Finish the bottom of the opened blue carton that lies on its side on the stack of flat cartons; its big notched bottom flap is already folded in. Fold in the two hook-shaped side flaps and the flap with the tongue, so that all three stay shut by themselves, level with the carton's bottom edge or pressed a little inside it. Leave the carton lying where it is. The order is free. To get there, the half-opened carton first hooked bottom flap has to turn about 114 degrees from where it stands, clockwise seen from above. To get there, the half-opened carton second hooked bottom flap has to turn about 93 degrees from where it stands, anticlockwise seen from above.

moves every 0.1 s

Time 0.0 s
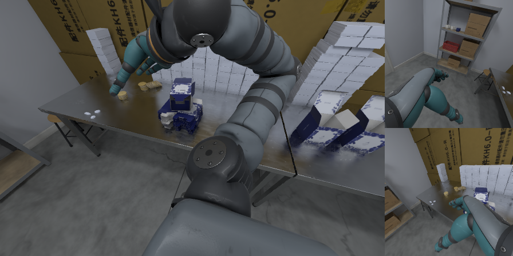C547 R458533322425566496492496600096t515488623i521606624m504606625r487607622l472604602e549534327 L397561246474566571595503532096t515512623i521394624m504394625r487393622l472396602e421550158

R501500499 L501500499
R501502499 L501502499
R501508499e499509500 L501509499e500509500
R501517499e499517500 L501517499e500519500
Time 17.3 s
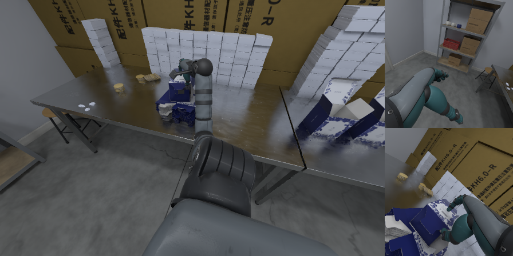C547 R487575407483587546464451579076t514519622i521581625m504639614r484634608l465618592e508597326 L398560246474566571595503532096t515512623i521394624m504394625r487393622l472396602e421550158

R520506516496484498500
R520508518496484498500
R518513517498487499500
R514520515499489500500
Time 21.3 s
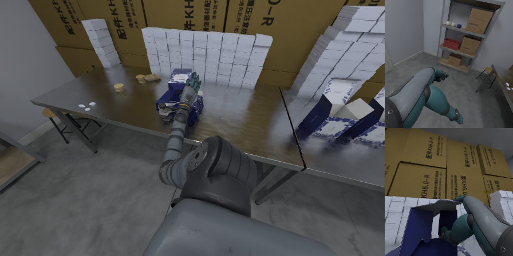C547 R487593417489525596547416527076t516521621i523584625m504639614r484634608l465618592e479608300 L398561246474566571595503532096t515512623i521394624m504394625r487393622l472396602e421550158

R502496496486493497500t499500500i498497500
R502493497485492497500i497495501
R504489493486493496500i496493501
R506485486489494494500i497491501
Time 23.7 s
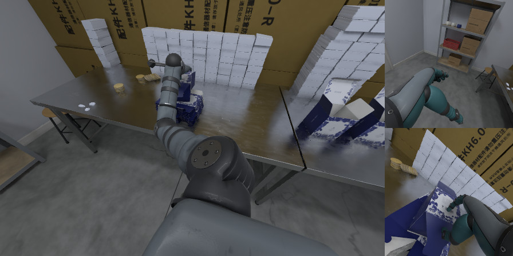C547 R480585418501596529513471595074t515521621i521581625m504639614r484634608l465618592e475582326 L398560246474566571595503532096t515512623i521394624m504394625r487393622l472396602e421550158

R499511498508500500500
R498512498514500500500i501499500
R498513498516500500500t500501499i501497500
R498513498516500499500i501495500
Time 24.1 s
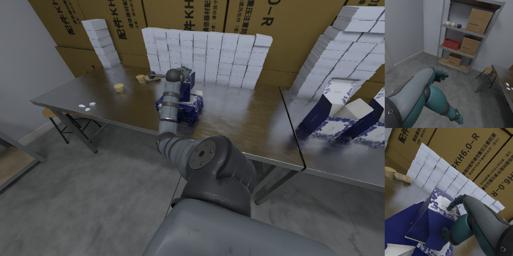C547 R479587418502588547514453587075t515521621i521584625m504639614r484634608l465618592e476593319 L398561246474566571595503532096t515512623i521394624m504394625r487393622l472396602e421550158

R498513498516500499500i501492501
R499513499516501500500i500491501
R499512500516501500500t500501499i500490500
R499513500516500499500
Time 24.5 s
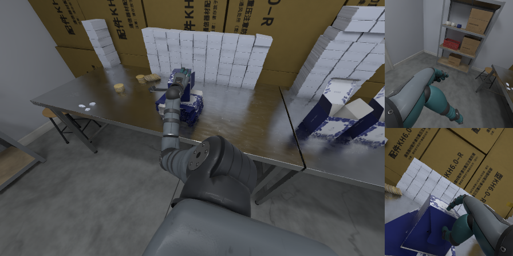C547 R479590419503570571514429569073t515523619i522583626m504639614r484634608l465618592e478603309 L398561246474566571595503532096t515512623i521394624m504394625r487393622l472396602e421550158

R500513501516500499500
R500512501516500499500
R500512501515500499500
R500511501515500499500
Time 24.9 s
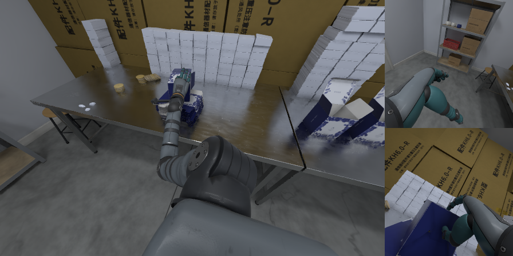C547 R479592420505549587513413548074t515523619i522584626m504639614r484634608l465618592e477606303 L398561246474566571595503532096t515512623i521394624m504394625r487393622l472396602e421550158

R499510502514500499500i498497499
R498510502513499499500i498494499
R499509502513500500500t501500500i497492499
R501507502512500500500i498486499
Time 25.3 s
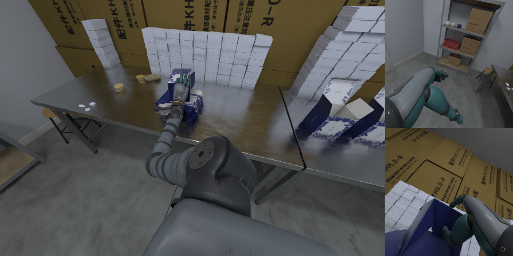C547 R479594421505529596512405528075t515523619i520587625m504639614r484634608l465618592e469600303 L398561246474566571595503532096t515512623i521394624m504394625r487393622l472396602e421550158

R501506501511500500500i499486499
R500506501509500500500
R499504500501500500500
R498501498491500500500
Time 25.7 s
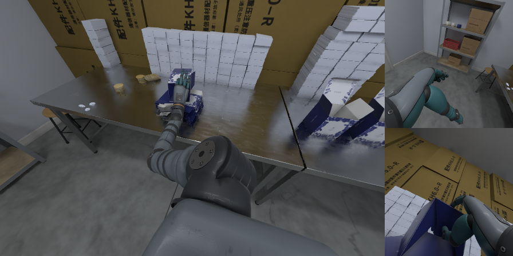C547 R479594422505520598512403520075t515523619i519586625m504639614r484634608l465618592e470599306 L398561246474566571595503532096t515512623i521394624m504394625r487393622l472396602e421550158

R496500496487500501500
R497500496487500501500t500501499
R497500497486499500500t501503499
R498500498486499501500t501504499
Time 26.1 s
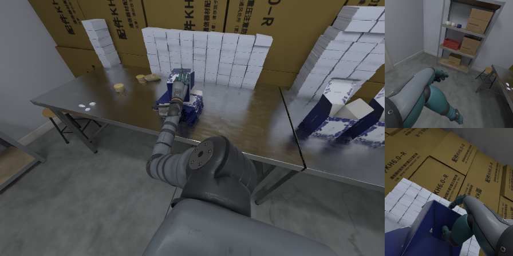C547 R477593421504538592512408538074t516523618i519585625m504639614r484634608l465618592e470601302 L398561246474566571595503532096t515512623i521394624m504394625r487393622l472396602e421550158

R499500498486500501500
R500500498485500501500t500503499
R499500498485500501500t500503499
R498501498485500500500t501502499
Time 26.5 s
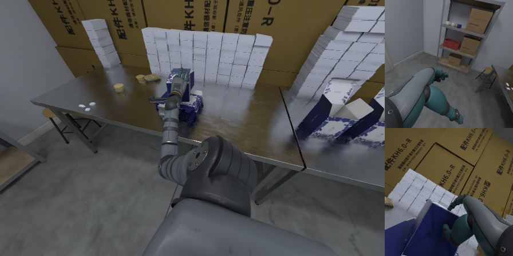C547 R476591420504558581514419557069t516528617i519584625m504639614r484634608l465618592e478606304 L398561246474566571595503532096t515512623i521394624m504394625r487393622l472396602e421550158

R498501499485499500500
R499500499485499501500
R500496498488499501500
R500491497491499500500
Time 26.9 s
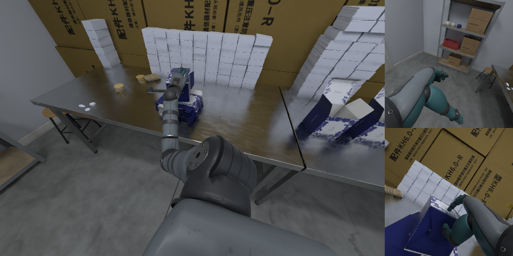C547 R476589418503571570513430571067t517528617i519581625m504639614r484634608l465618592e479603309 L398561246474566571595503532096t515512623i521394624m504394625r487393622l472396602e421550158

R502486494
R505483487498498500500
R512478473500495499500
R518477460501491498500
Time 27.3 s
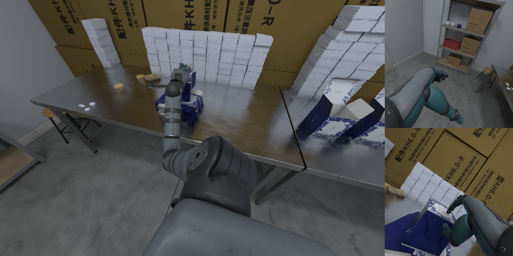C547 R480582410500573568508432573063t517528617i519573624m504639614r484634608l465618592e481604309 L398561246474566571595503532096t515512623i521394624m504394625r487393622l472396602e421550158

R519479456502490497500
R518482458502490497500
R518484460501491498500
R516485463501491498500
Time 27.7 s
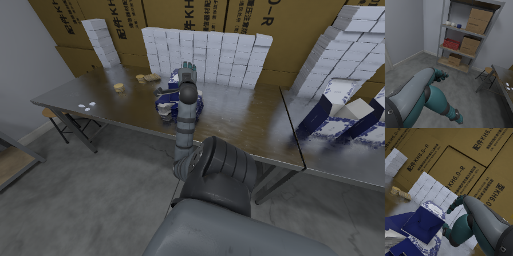C547 R486575394494572570497430572063t517528617i519573624m504639614r484634608l465618592e489610305 L398560246474566571595503532096t515512623i521394624m504394625r487393622l472396602e421550158

R510491476
hold
R501500499499500500500
R501499500
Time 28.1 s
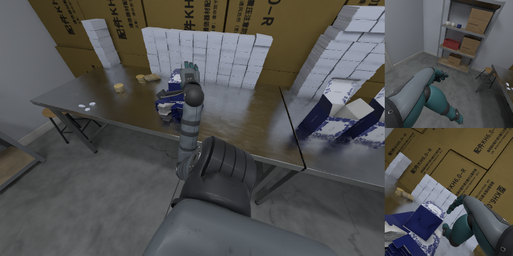C547 R488572388492572569492430571063t517528617i519573624m504639614r484634608l465618592e492611305 L398561246474566571595503532096t515512623i521394624m504394625r487393622l472396602e421550158

hold
hold
hold
Ri502508501
hold
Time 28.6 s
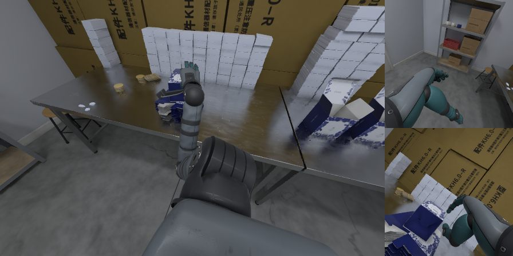C547 R488572388492572569492430571065t517528617i520578625m504639614r484634608l465618592e492611305 L398561246474566571595503532096t515512623i521394624m504394625r487393622l472396602e421550158

hold
hold
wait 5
R496502515497504500500
R490504533493508501500
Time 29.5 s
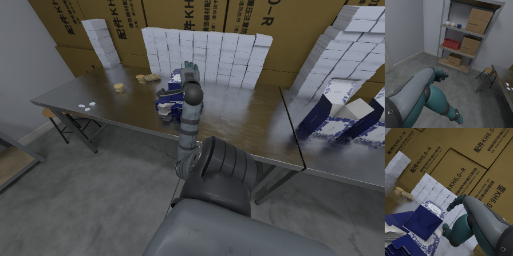C547 R488573391493573568494432573067t517528617i521581625m504639614r484634608l465618592e491610307 L398560246474566571595503532096t515512623i521394624m504394625r487393622l472396602e421550158

R487505539492510501500
R488506538492510501500
R489509538493509501500
R490511536494508501500
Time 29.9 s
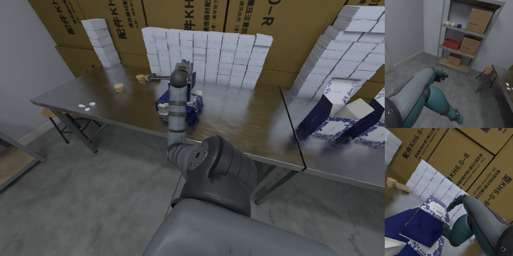C547 R482577408501581558506442581067t517528617i521581625m504639614r484634608l465618592e483600316 L398561246474566571595503532096t515512623i521394624m504394625r487393622l472396602e421550158

R493516530496506501500
R497519522498504501500
R500518513
R501516506
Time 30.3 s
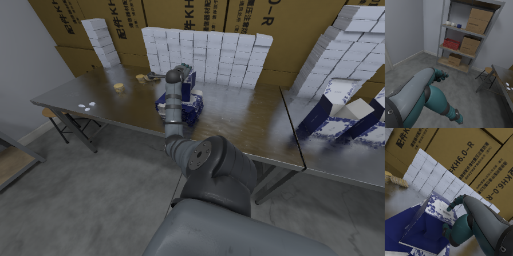C547 R480585419504584554512446583067t517528617i521581625m504639614r484634608l465618592e482596319 L398561246474566571595503532096t515512623i521394624m504394625r487393622l472396602e421550158

R501514501
R501512500501500500500
R500510499506500499500i500499501
R499511499510500499500i500496501
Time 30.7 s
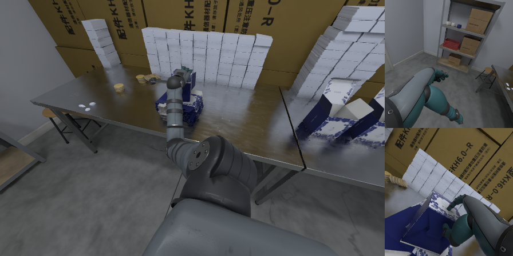C547 R480589420504581558512442580069t517528617i521585625m504639614r484634608l465618592e483600317 L398561246474566571595503532096t515512623i521394624m504394625r487393622l472396602e421550158

R499512500513500499500i500493501
R499512500515500499500i500489500
R499512500515501499500i499487499
R499511501514501498500i499486499
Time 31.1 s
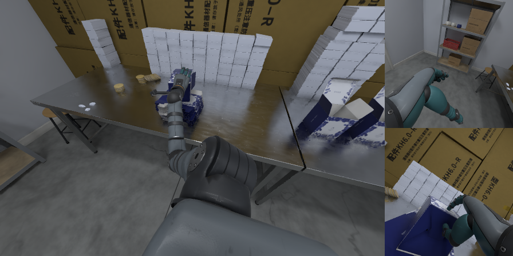C547 R480591421506565576512424564069t517528617i521584626m504639614r484634608l465618592e485606309 L398561246474566571595503532096t515512623i521394624m504394625r487393622l472396602e421550158

R500511502514500498500i500486499
R501510502514500499500t499501500
R501510502514501499500t498501500
R499511502513500498500
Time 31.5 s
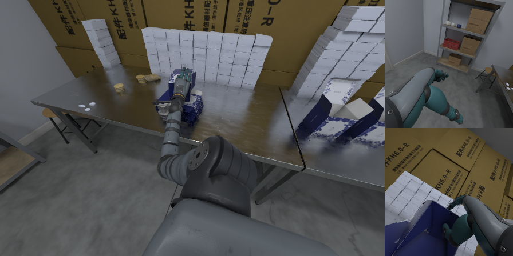C547 R481592422508544589511411543068t516528617i522582626m504639614r484634608l465618592e474603304 L397561246474566571595503532096t515512623i521394624m504394625r487393622l472396602e421550158

R495512501512499498500t498502500
R497511501512500499500i499488499
R500509502511501499500
R501508502510501499500
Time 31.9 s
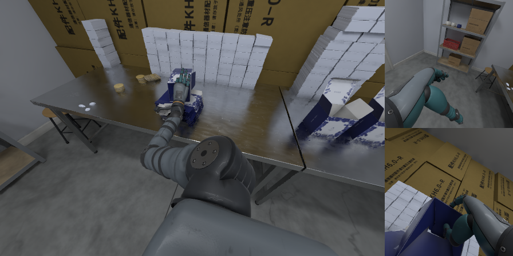C547 R479593423508525596508403525068t515529617i521584626m504639614r484634608l465618592e466594307 L398561246474566571595503532096t515512623i521394624m504394625r487393622l472396602e421550158

R500506500502500500500
R498503499491500501500
R497502498485499501500
R497501497484499501500t503500500i500495499
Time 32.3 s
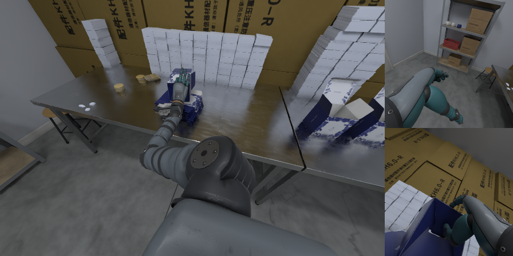C547 R479593423508528596509404528068t514529617i521585626m504639614r484634608l465618592e465594306 L398561246474566571595503532096t515512623i521394624m504394625r487393622l472396602e421550158

R499501498485500501500t504500499i501494499
R503498500487501501500t505501499i501491499e532529496
R503497499487501501500t504502499i500486499
R499500497486500501500t502503499
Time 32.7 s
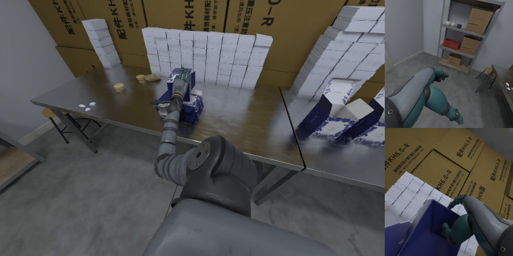C547 R479592422508549587511413548067t519529616i522584625m504639614r484634608l465618592e479606304 L398561246474566571595503532096t515512623i521394624m504394625r487393622l472396602e421550158

R497501497484499501500t498503499i499489500
R497501498483499501500t496503498i499490500
R497501499483499501500t496503498i498491501
R498500499484499501500t499502499
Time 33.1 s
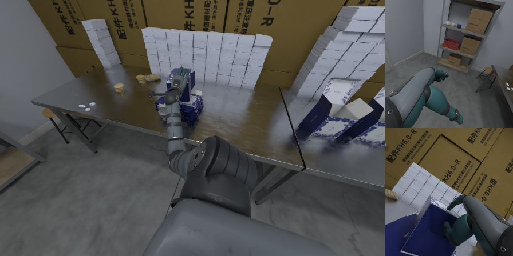C547 R477591421506567574512426566064t516533614i521584625m504639614r484634608l465618592e486606310 L397561246474566571595503532096t515512623i521394624m504394625r487393622l472396602e421550158

R499500499484499501500t501501500i499489500
R500500500484499501500t502500500i501487499
R499499500485499501500i502487499
R499495499487500501500i503487499
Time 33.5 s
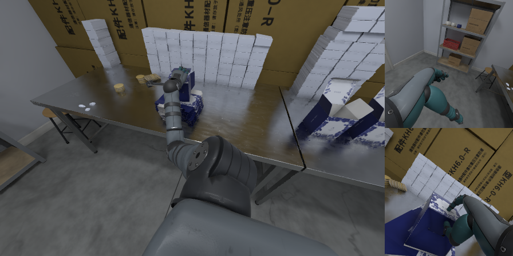C547 R477589420504579561512439578062t518534614i520582626m504639614r484634608l465618592e483600317 L397561246474566571595503532096t515512623i521394624m504394625r487393622l472396602e421550158

R500490497491500500500i502487499
R501486492496498500500t500501499i501490498
R506483484500496499500t500502499i499498499
R513480469505494499500i498508500
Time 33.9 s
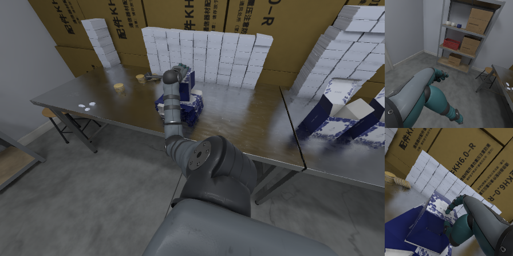C547 R477584417503584553511447584056t518534614i523570624m504639614r484634608l465618592e483597318 L398561246474566571595503532096t515512623i521394624m504394625r487393622l472396602e421550158

R518480457508492499500i499510501
R519482454509491498500t501500500
R517484457509491498500e521521481
R516486459508491499500i500501500
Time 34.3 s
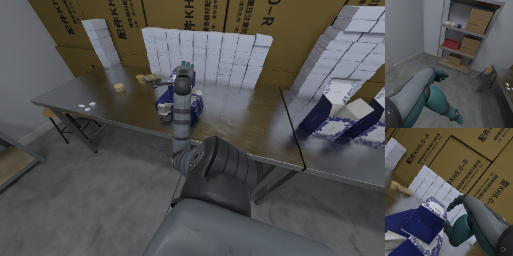C547 R485575398497576565498435576060t519535613i521581625m504639614r484634608l465618592e490607310 L398561246474566571595503532096t515512623i521394624m504394625r487393622l472396602e421550158

R515489464507492500500
R509494479
hold
hold
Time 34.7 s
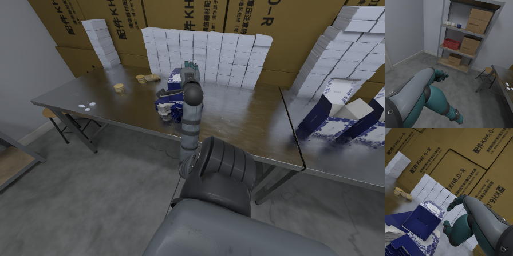C547 R488572389493572570493430571060t519535613i521581625m504639614r484634608l465618592e494611306 L398561246474566571595503532096t515512623i521394624m504394625r487393622l472396602e421550158

hold
R501499499
Rt499497502i500503500m500489506r501490506l502495504
R501492497t497478510i500509500m500453511r503461514l508474516
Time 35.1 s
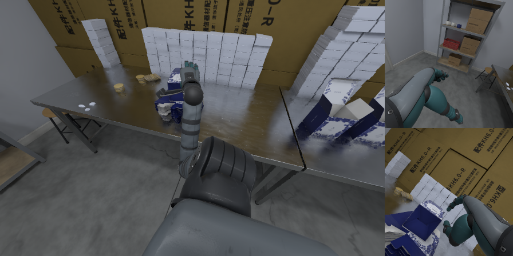C547 R488572389493572569493430572060t519534614i521582625m504636616r484631610l465616593e494611306 L398561246474566571595503532096t515512623i521394624m504394625r487393622l472396602e421550158

R501483495t496464510i500514500m500464510r503466512l506482513
R500478493t498468507i500515500m500482503r502484505l503494504
R500477493t499476501i500515499m500505500r501505500l501504498
R501476493t500487499r500506500l501505497
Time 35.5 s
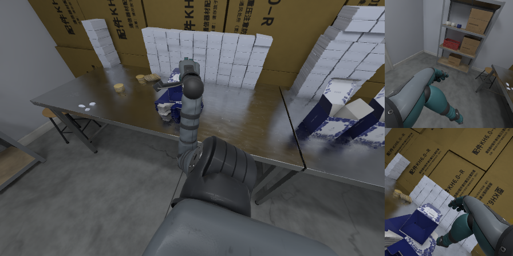C547 R488564387493572569493431572092t515495625i521601625m504603625r488602622l471602604e493607313 L398561246474566571595503532096t515512623i521394624m504394625r487393622l472396602e421550158

R501477493t500492498i500505499r500504500
R501484495
R501493497r500501500
hold
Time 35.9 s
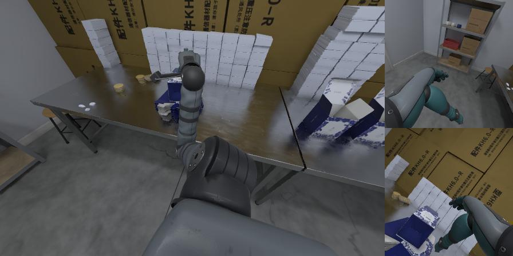C547 R488557385493572569493431572096t515488623i522606624m504606625r488607622l472604602e492602318 L398561246474566571595503532096t515512623i521394624m504394625r487393622l472396602e421550158

hold
hold
hold
hold
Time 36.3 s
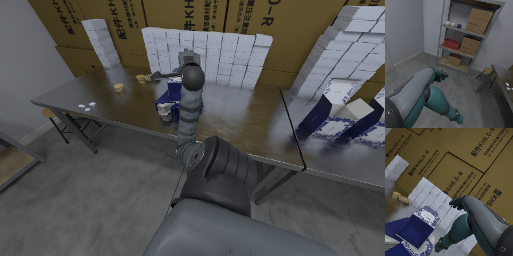C547 R488557385493572569493431572096t515488623i522606624m504606625r487607622l472604602e492602318 L398561246474566571595503532096t515512623i521394624m504394625r487393622l472396602e421550158

hold
hold
hold
hold
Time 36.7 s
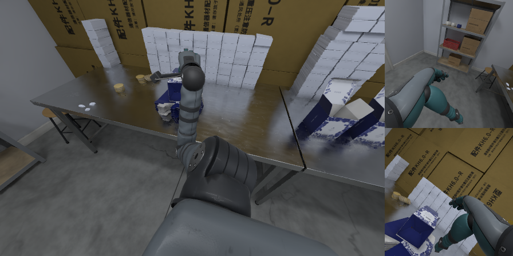C547 R488557385493572569493431572096t515488623i522606624m504606625r487607622l472604602e492602318 L398561246474566571595503532096t515512623i521394624m504394625r487393622l472396602e421550158

done
